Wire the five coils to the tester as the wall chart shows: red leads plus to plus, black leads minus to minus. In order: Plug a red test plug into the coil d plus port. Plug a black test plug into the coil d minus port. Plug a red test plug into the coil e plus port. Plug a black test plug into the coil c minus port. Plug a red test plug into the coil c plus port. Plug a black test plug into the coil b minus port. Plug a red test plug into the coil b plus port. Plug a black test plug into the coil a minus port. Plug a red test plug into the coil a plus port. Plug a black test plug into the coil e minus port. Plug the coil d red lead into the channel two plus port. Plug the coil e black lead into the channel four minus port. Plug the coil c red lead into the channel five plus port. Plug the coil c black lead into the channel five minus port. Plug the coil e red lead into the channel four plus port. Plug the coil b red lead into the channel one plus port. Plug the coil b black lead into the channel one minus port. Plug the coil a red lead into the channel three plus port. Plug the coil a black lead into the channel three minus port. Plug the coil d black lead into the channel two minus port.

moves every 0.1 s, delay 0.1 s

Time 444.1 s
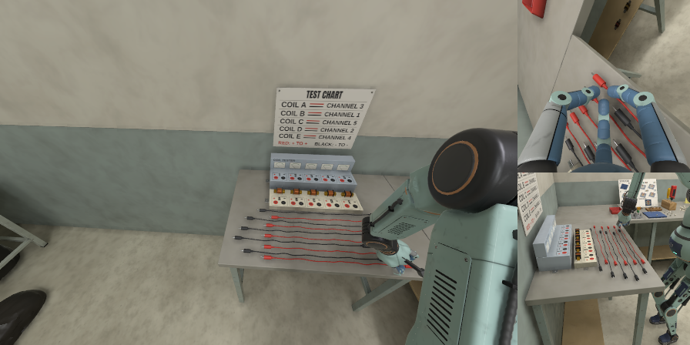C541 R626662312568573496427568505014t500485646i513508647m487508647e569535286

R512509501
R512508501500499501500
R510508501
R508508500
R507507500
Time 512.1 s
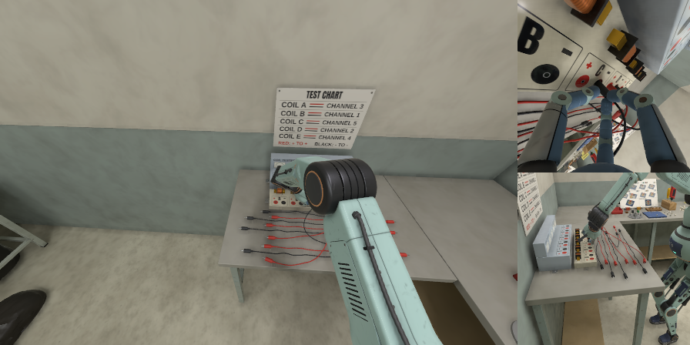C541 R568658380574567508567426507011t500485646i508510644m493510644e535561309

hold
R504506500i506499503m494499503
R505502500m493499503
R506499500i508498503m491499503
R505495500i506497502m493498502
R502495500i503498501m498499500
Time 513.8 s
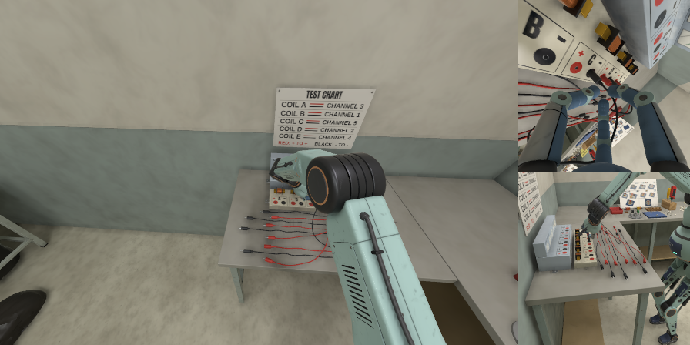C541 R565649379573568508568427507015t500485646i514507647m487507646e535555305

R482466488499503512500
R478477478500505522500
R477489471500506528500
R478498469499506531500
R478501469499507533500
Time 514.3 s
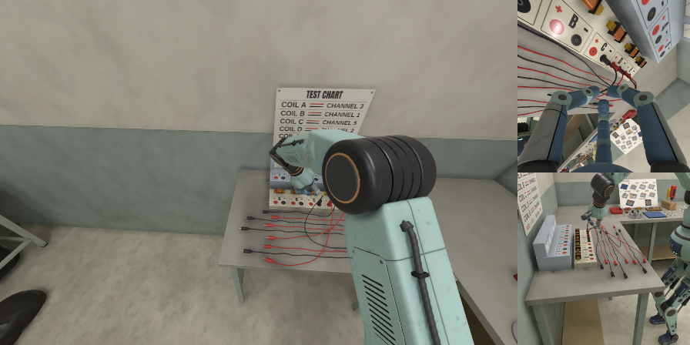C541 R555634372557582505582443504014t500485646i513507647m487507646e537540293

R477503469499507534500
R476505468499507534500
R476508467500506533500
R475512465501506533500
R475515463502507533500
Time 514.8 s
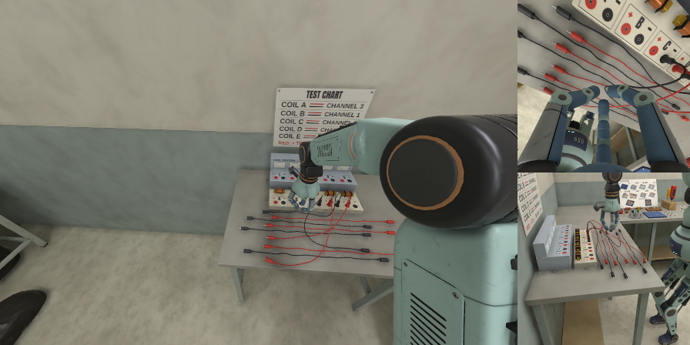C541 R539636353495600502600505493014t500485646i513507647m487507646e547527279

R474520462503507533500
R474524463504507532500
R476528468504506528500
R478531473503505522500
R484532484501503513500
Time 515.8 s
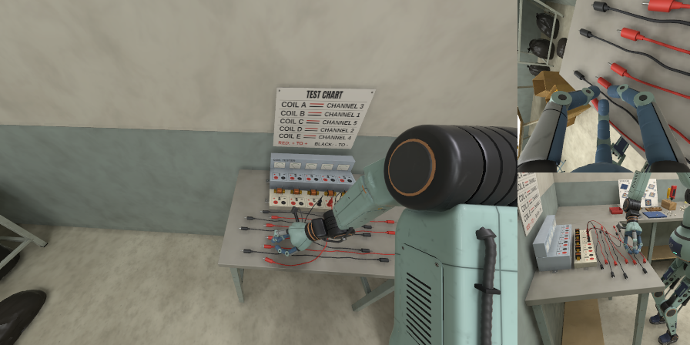C541 R516661330433573515571568484014t500485646i513507647m487507646e554535289

hold
hold
hold
R496504501500504500500
R492509501500509500500
R491511501500510500500
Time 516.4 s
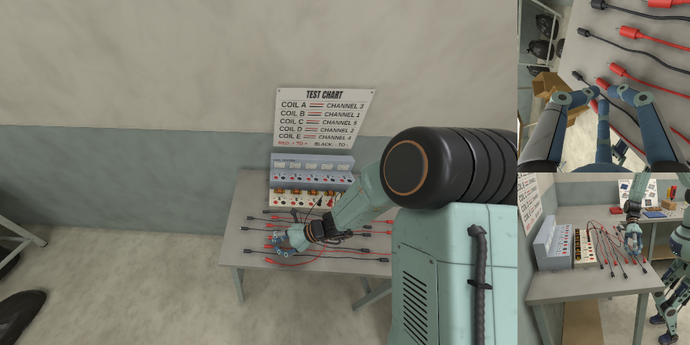C541 R515662330434573516571568483014t500485646i513507647m487507646e554536290

R493511501500508500500
R494511501500505499500
R496510500
R498506500
R499501500
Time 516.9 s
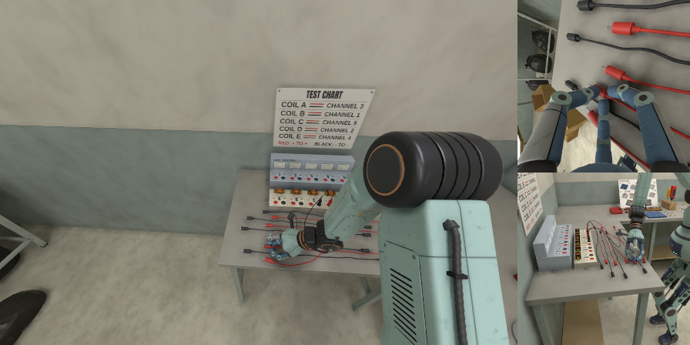C541 R511669331437574524569568474014t500485646i513507647m487507646e551539293

Ri500502500
hold
Ri491495498m509495498
Ri484491490m516491490
hold
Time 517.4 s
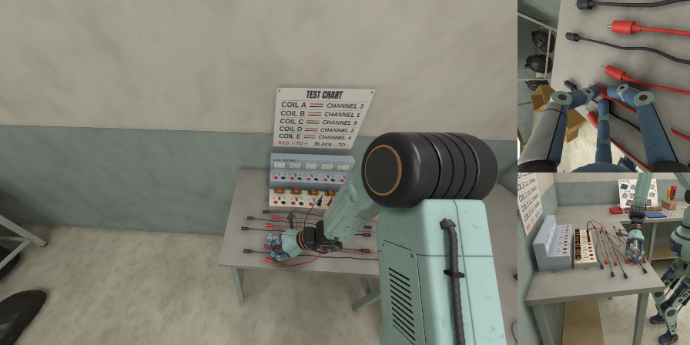C541 R511669331437574524569568474012t500485646i512507646m488506646e551539293

Ri488496492m511496492
Ri489500494m511499494
Rm511500495
Ri490500495
Rm510499495
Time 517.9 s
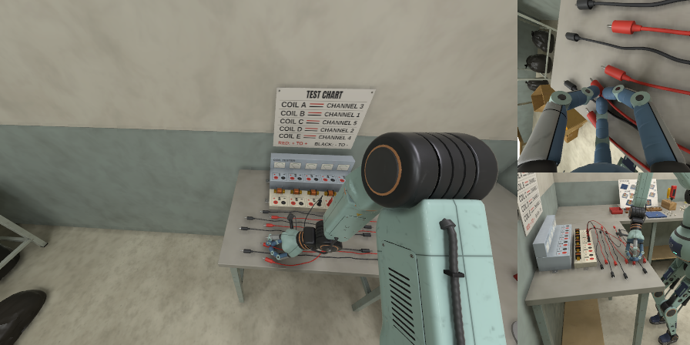C541 R511669331437574524569568474006t500484647i509502644m491501643e551539293

Rm510499495
hold
hold
R500491500
R500480500
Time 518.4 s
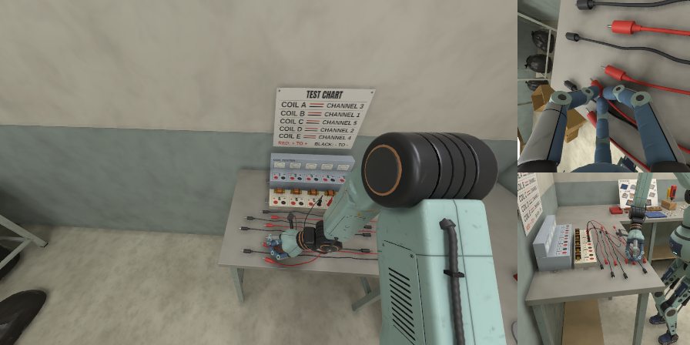C541 R511668331437574524569568474006t500484647i509502644m492502644e551539293

R500467501
R502459502500499499500
R508456507499497493500
R516457515497496486500
R522467522495494480500
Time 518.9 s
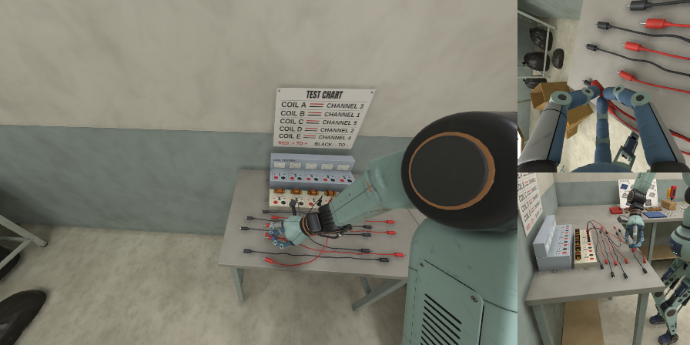C541 R513649333442578522574562475006t500484647i509502644m492502644e550526278

R527479526494493475500
R531485529494492472500
R532486530494491470500
R533487531494491468500
R533488532494491468500
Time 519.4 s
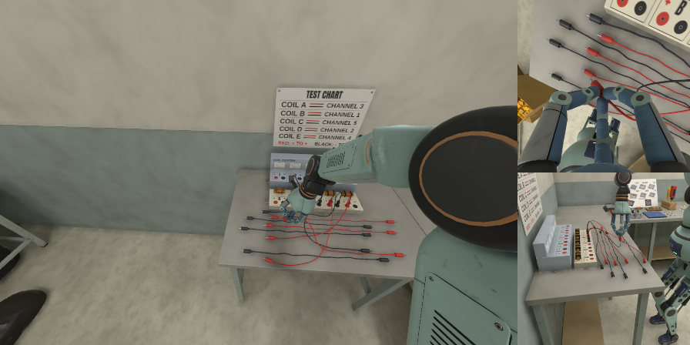C541 R531638346484598506597517483006t500485646i509502644m492502644e547523273

R533491535495491468500
R532496538497491467500
R530501541499491466500
R528504542500491467500
R527510541501491469500
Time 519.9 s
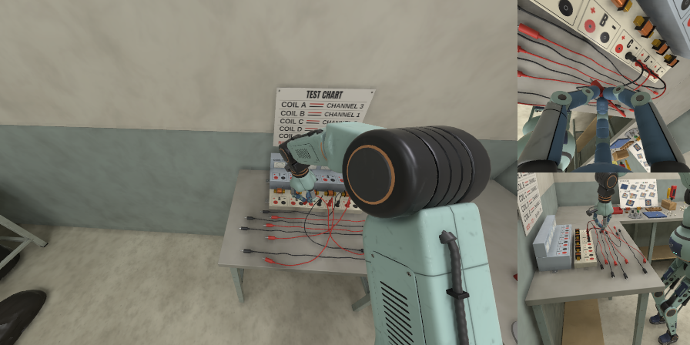C541 R550635366541591501591459499006t500485646i508503644m492502644e540535288

R525515539501491471500
R517523528501493478500
R508530513500496488500
R503530504
R501526500
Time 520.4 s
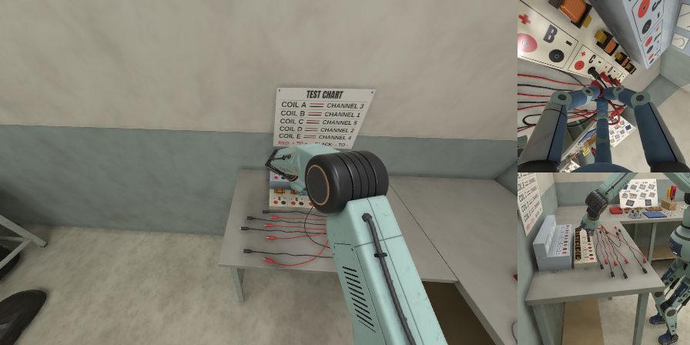C541 R560644380570571507570429507006t500485646i509503644m492502644e534554303

R501516499
R500507499
hold
R500501500
hold
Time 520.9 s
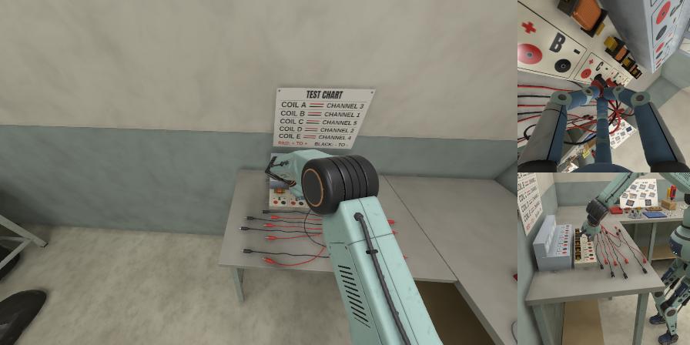C541 R560650380571571507570429508006t500485647i509503644m492502644e533557306

hold
R501504500
R502508500499500500500
R502510500
R500509500499500500500
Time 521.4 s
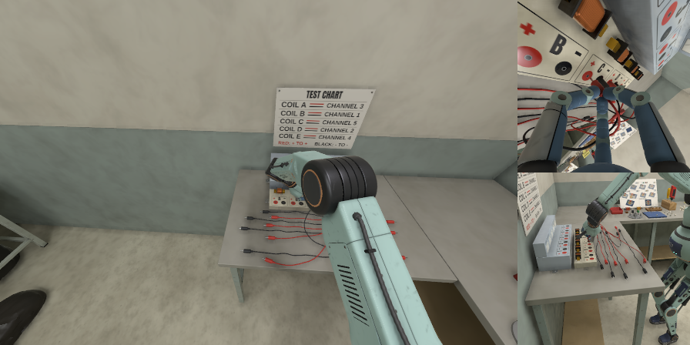C541 R561652380570571507570429508006t500485646i509503644m492502644e533559306

R500507499
R500508499
R500508500i490495494m510495494
hold
Ri490492494m510492494
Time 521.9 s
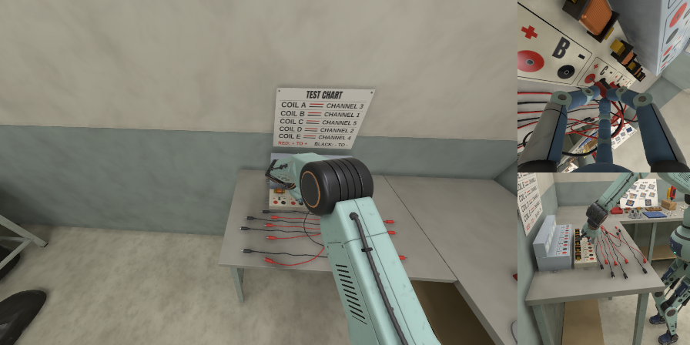C541 R561654380571570507570429508009t500485646i509508644m491507644e533560308

hold
hold
R500501500
R500497500
R499494500
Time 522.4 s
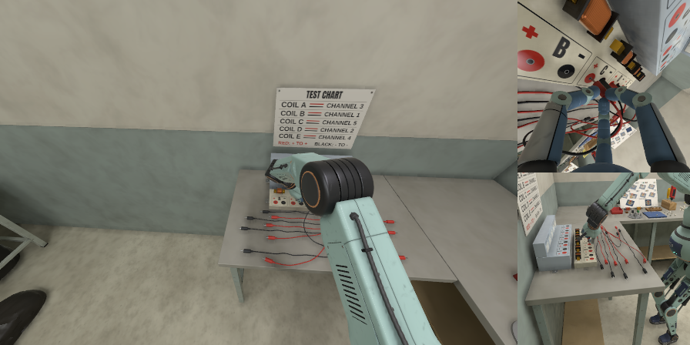C541 R561653380571570506570429509007t500485646i509505644m491504644e533560307

R498493500
R498494500m508499496
hold
Rm508501497
hold
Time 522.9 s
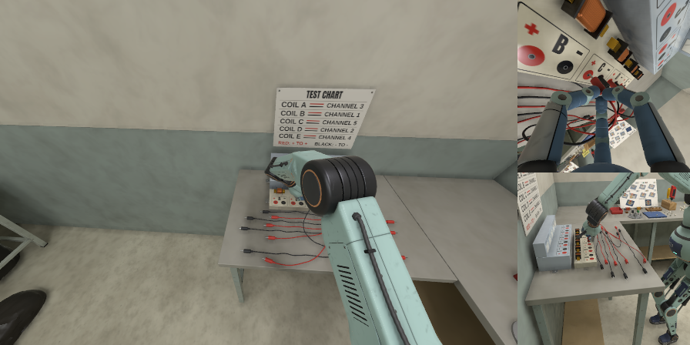C541 R560651380570571506570429509004t500485646i507502643m493500643e533559306

hold
R501500500496500499500
R502501501492500497500
R502502502491500496500
R501503501493500496500
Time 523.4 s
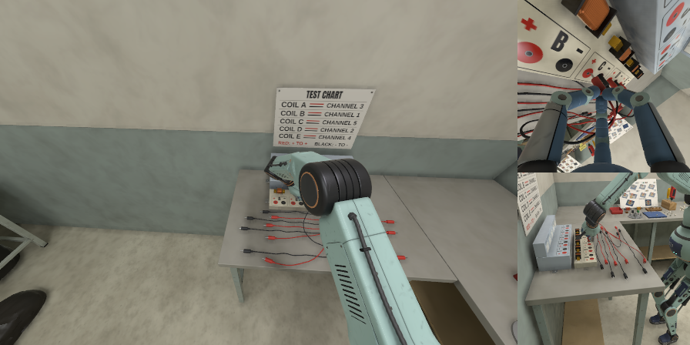C541 R561651380572569501568428514004t500485646i507502643m493500643e533561308

R500504500496500498500
R500506500
R499506500
R497507500
Ri494494495m510499495
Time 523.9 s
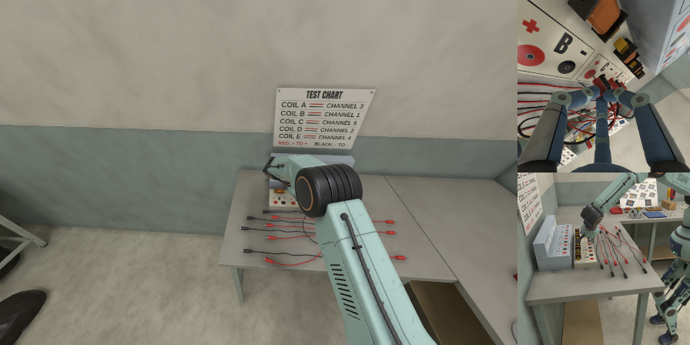C541 R560653380574567497567427518005t500485646i505505643m491502644e532566310

R500505500500500500500i495492496
hold
hold
R501501500
R500497499
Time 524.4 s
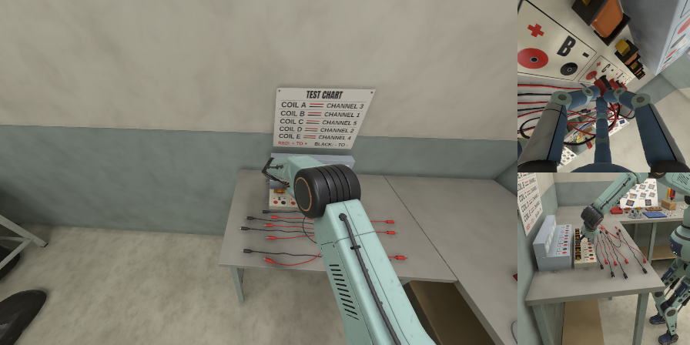C541 R560653380574567498566427518006t500485646i505505643m490502645e531567310

R500495499
R499493499
hold
hold
R500500500
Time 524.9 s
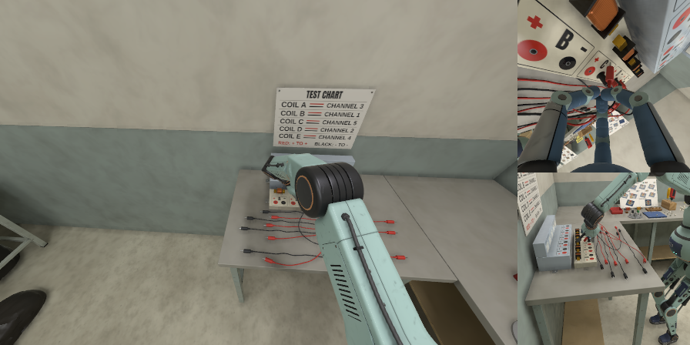C541 R560651380574567497566427518002t500485646i506500642m494500643e531565309

hold
R500500500
R499500500501501500500t500498500i509509505m491509504
R496501500505502498500
R494502500509504497500t500498500
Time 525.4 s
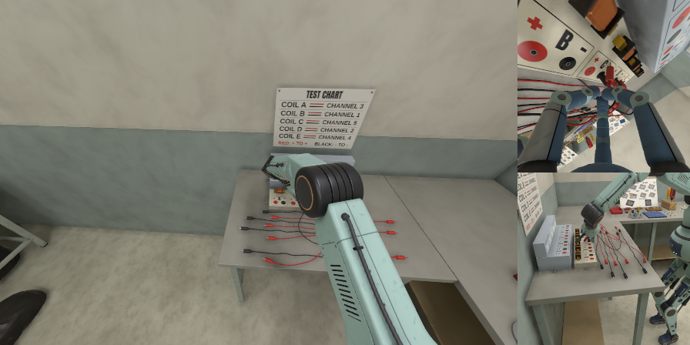C541 R559651380574567498566427516008t500484646i509504644m491504644e531565309

R492502500512505496500i504503501
R493502501513506495500
R496503501513507495500
R499503502514507495500m499500500
R500504503514506495500
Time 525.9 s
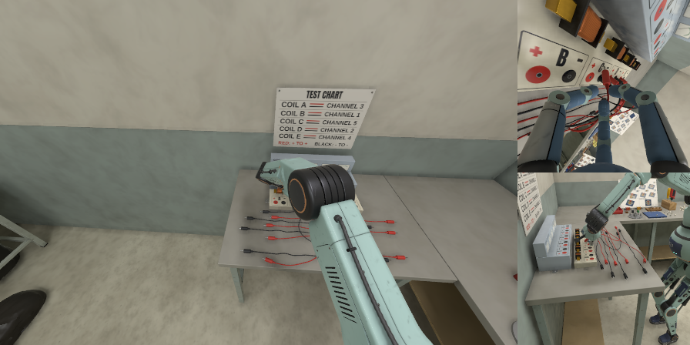C541 R557652380580560504560421491018t500483646i515509646m485509646e528566309

R500504503514506495500
R500503503514506495500
R501503502514507495500
R501504502513507495500
R500504503513506495500
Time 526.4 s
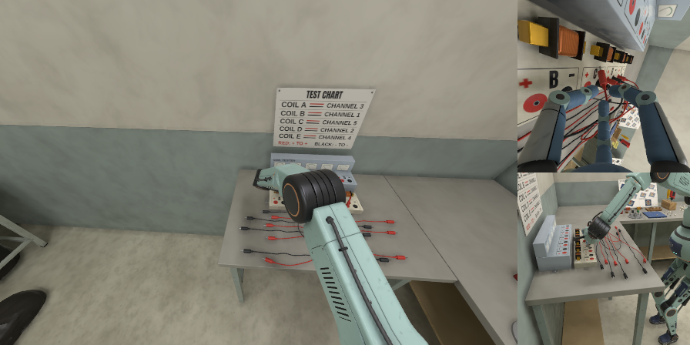C541 R557654382586550508550421463019t500482646i515509646m485509646e525570310

R500503503511505496500
R500502502509504497500
hold
hold
hold
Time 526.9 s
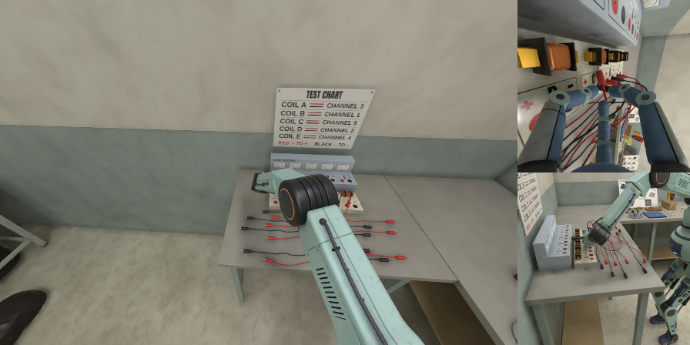C541 R557655383589544509542425448019t500482646i515509646m485509646e524575311

hold
hold
hold
hold
R501501500501501503500
R501501500502503507500
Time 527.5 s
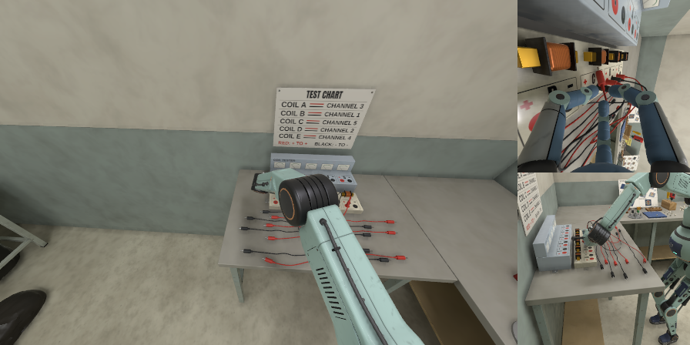C541 R557655383589544509542425449019t500482646i515509646m485509646e524575311

R502501500503504510500
R502501501504505512500
R503501500504505512500
R503501500504505512500
R505500500504505513500
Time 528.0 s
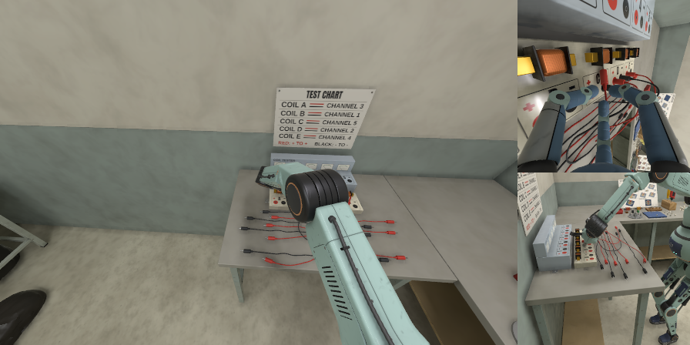C541 R558656383581559506550437441019t500482646i515509646m485509646e528570311

R507500500503505513500
R507500500503504511500
R505500500502503508500
hold
hold
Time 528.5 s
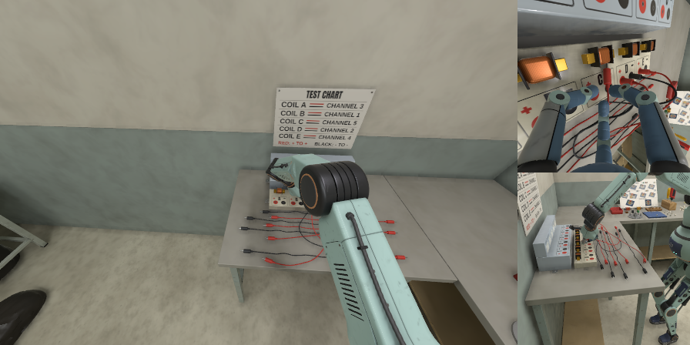C541 R560656383568573505557452433019t500482646i515509646m485509646e534563309

R500501500500500501500
hold
hold
hold
hold
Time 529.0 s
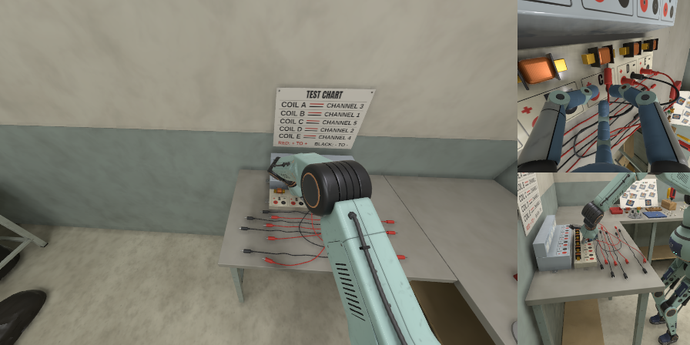C541 R561657383567575504558453433019t500482646i515509646m485509646e534563309

hold
hold
hold
hold
hold
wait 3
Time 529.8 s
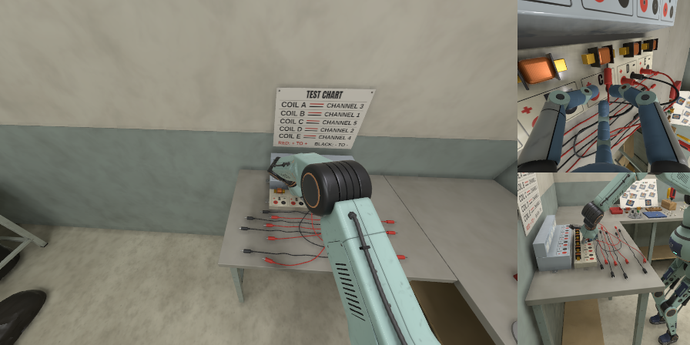C541 R561656383567574504557453433019t500482646i515509646m485509646e534563309

hold
R499499500497496499500t500497500i503501500m498501500
R498498500493492499500
R496496500489487499500m498501500
R496496500486483499500i501501500
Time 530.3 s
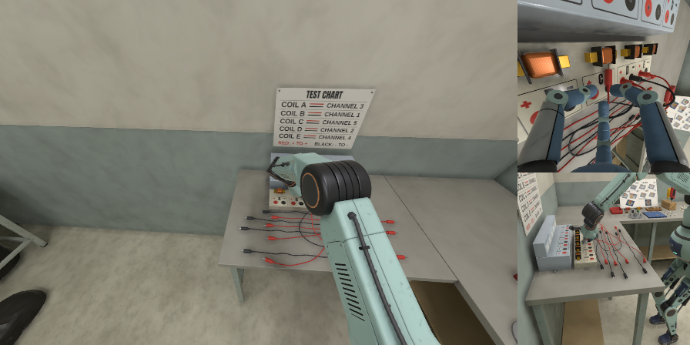C541 R560656383567574505562448442023t500480646i517510646m483509646e534563309

R497497499484480499500
R499498498483479499500
R502499498482479499500
R503500497482479499500
R504502497483480499500
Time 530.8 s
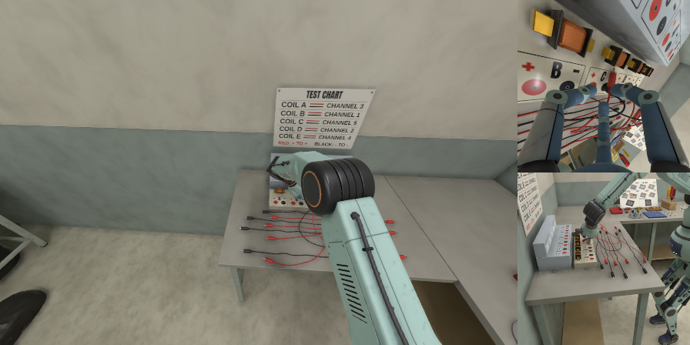C541 R560655382566575506575435487024t500480646i518510646m483510646e534561308

R505504497485482499500
R505505498489487499500
R504504498492491499500
R503502499496495500500
hold
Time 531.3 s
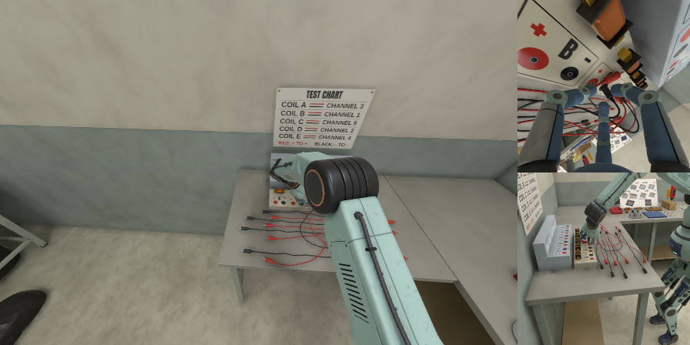C541 R562656381566575507573435520025t500480646i518510646m483510646e535560307

R500500500
hold
hold
hold
hold
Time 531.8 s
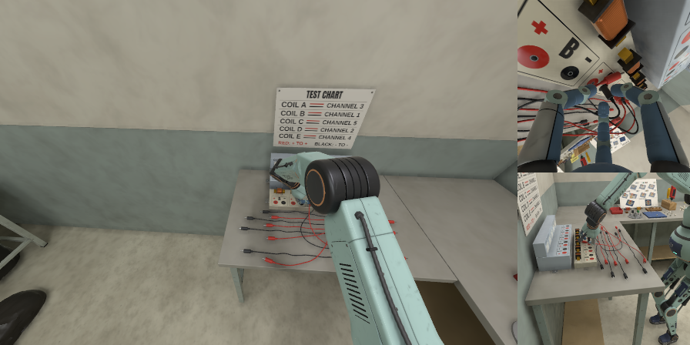C541 R562657381565576507573435521025t500480646i518510646m482510646e535559307

R495493500t500503499i497498499m504498499
R490487499499499500500t500512495i485492493m515492493
R488485499497496500500t500504499i495497498m505497498
R488487498494492499500t500512494i485491491m515491491
R492490499490485499500t500499501i500500501m500500501
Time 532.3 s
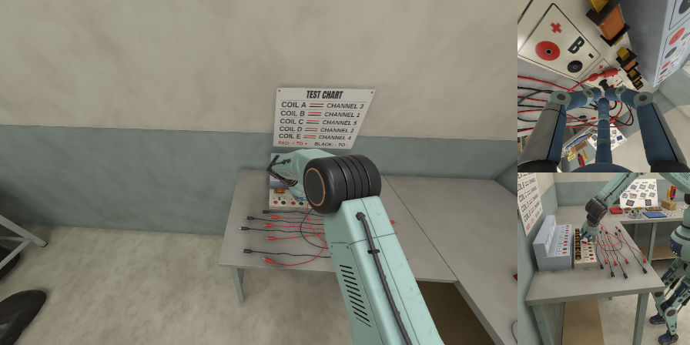C541 R558652381565576507572436526006t500487644i509505643m491505643e534557306

R496493499485478498500t500507497i490494495m510495495
R498495499481473498500t500495503i505504504m495503504
R497495499478469498500t500502500i496498499m504498499
R497495499476466497500t500494503i507505504m492505504
R497495498476464496500
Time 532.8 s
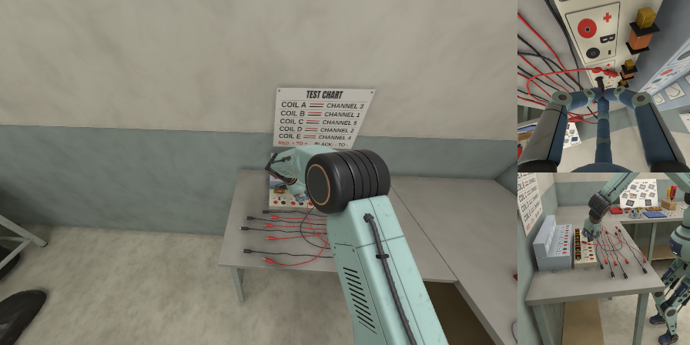C541 R555648380563577512545451575002t500489644i507504643m493503643e533553303

R498496499476463496500
R499497498476463494500t500498501
R501498499477463493500
R501499499477463492500
R502499498477463491500
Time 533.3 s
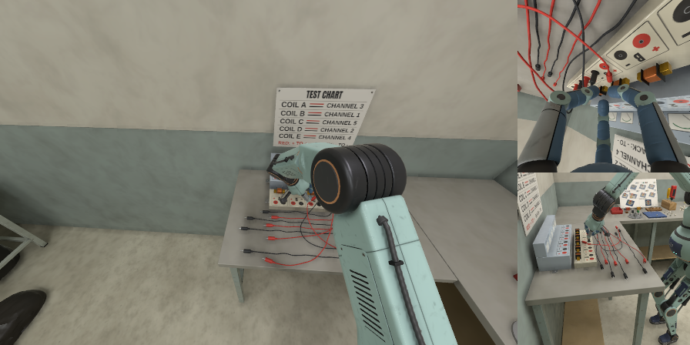C541 R555646380560578520479491597016t500484646i513508646m486508646e534548299

R501499498478462491500
R502500499478462491500
R503501500479463490500
R503502500479463488500
R504503500480463486500
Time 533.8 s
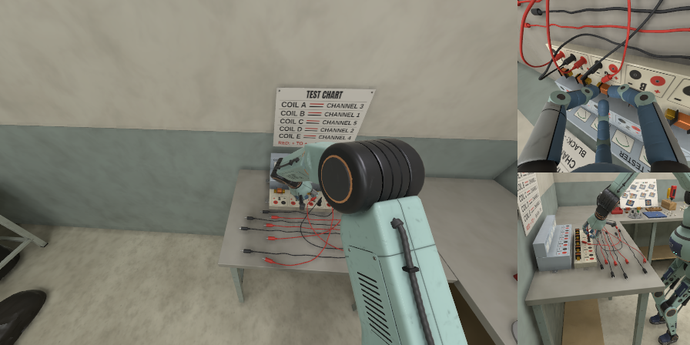C541 R556646379556578528425534556016t500484646i514508646m486508646e536544296

R504503501481463485500
R504503502482464485500
R505503502483465486500
R506505501484469487500
R506507501487475489500
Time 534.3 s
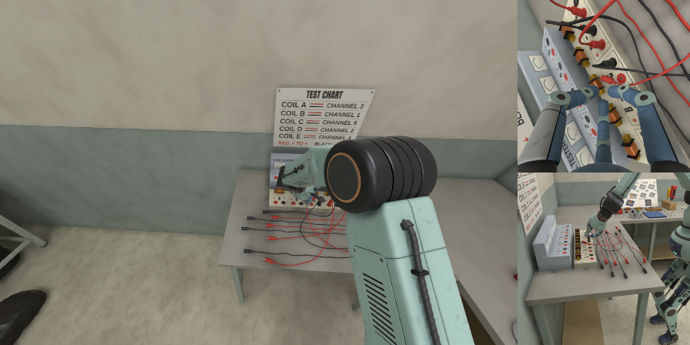C541 R558648380554574539424563485016t500484646i514508646m486508646e538542295

R506509501490480491500
R507511501492486493500
R507511502495491494500
R505507502
hold
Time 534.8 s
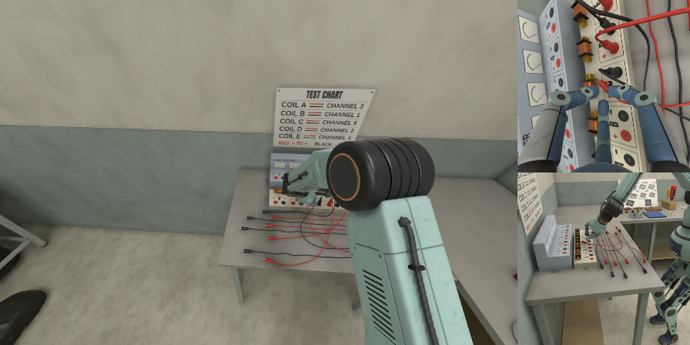C541 R561653381553573542442568455016t500484646i514508646m486508646e539543297

R500500499500500500500
hold
hold
hold
hold
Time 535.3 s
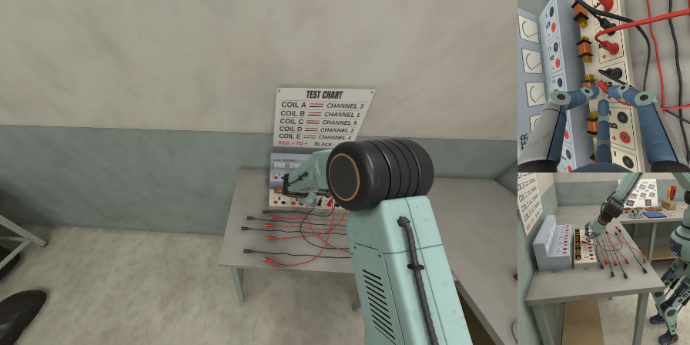C541 R562653381553573543443568454016t500484646i514508646m486508646e539544297

R500506502500499500500t500502499i498499499m503499499
R500512504500498500500t500505498i493496497m507496497
R500515505500498500500t500502499i498499499m502499499
R501514504500498500500t500504498i494497497m506497497
R503512504t500498502i504502502m497502502
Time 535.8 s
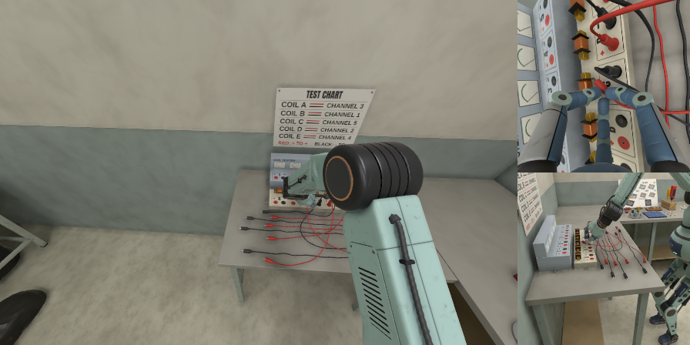C541 R562658383552573544444568453008t500487645i510506645m490506645e539546299

R504508504
R503504503t500497502
hold
R500501500m498501501
Rm498502501
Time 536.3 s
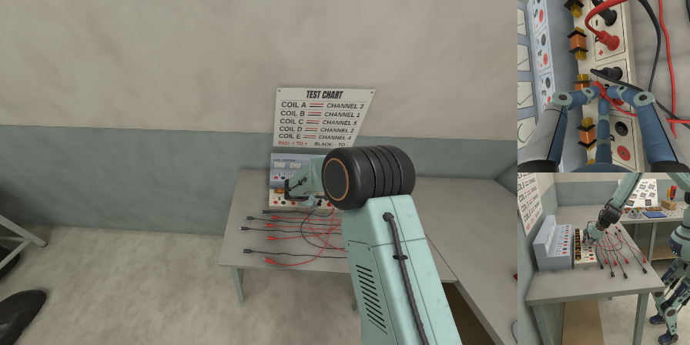C541 R563661384552573544445568452013t500485647i512507646m488507646e540549301

Ri502502501
Rm498502501
Ri484491490m516491490
hold
hold
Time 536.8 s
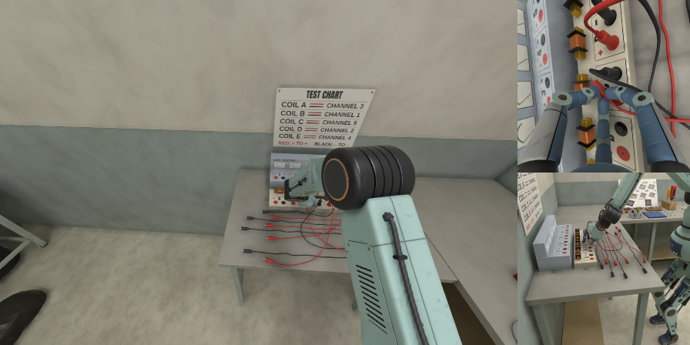C541 R563661384552573544445568452005t500485647i508503643m493503643e540549301

Ri489498494m511498494
Rt500502499i489499494m511500494
hold
hold
Rt500501500
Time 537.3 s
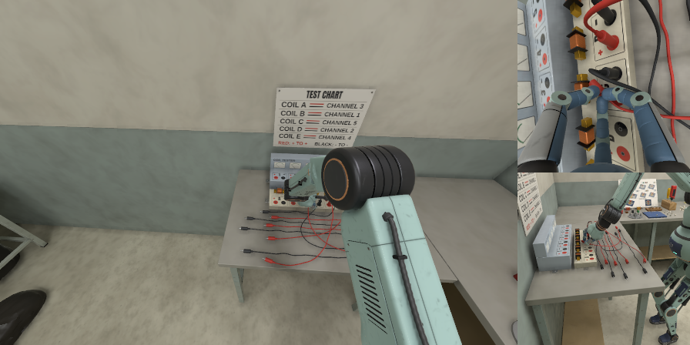C541 R563661384552573544445568452004t500484647i507502643m493501643e540549301

hold
hold
R499491500
R497482499
R496476498500501501500
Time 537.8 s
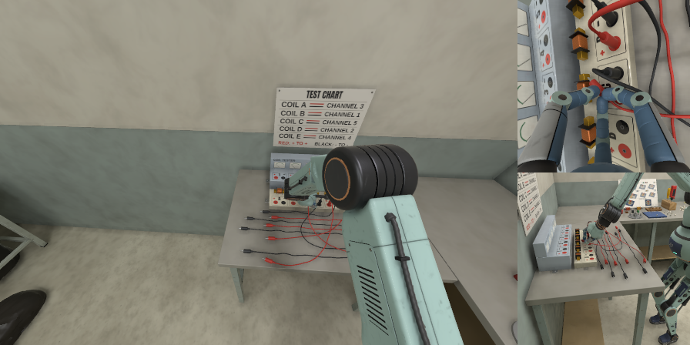C541 R563659384552573544444568452004t500484647i507502643m493501643e540548301

R497474498499504504500
R498479499498509509500
R499485500496515513500
R499489500495518516500
R499492500495520519500
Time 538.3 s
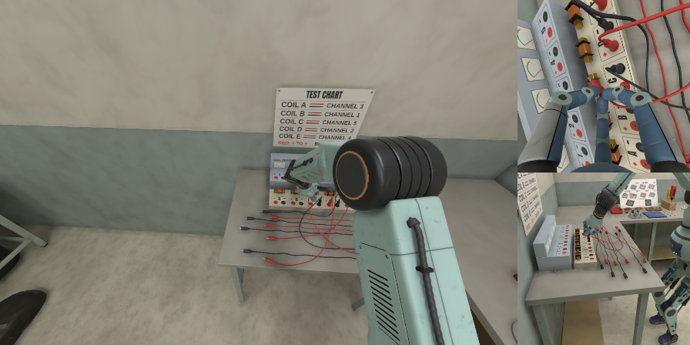C541 R561648383547582533428557461004t500484647i507502643m493502643e541542296

R499492500496520520500
R499493500496520519500
R500492500495521519500
R500493500495520519500
R500493499496520519500
